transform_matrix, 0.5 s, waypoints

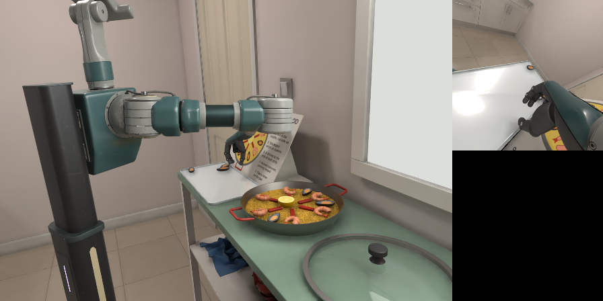R 521 -102 82, -1 1 -100, 0 100 1, 31, tips 15 24 124, 24 69 125, 6 70 126, -10 40 66, -21 38 59. Base. Camera -451 -848 475, 75 61 -27, 61 -79 -7
matrix: -1.000 0.005 -0.012 0.521 0.005 1.000 0.006 -0.102 0.012 0.006 -1.000 0.082; gripper: 0.031; thumb: 0.015 0.024 0.124; index: 0.024 0.069 0.125; middle: 0.006 0.070 0.126; ring: -0.010 0.040 0.066; little: -0.021 0.038 0.059
base: 0.000 0.000 0.000

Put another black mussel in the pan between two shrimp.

matrix: -0.998 0.054 -0.008 0.621 0.054 0.999 0.005 0.016 0.008 0.005 -1.000 0.053; gripper: 0.032; ring: -0.010 0.040 0.065
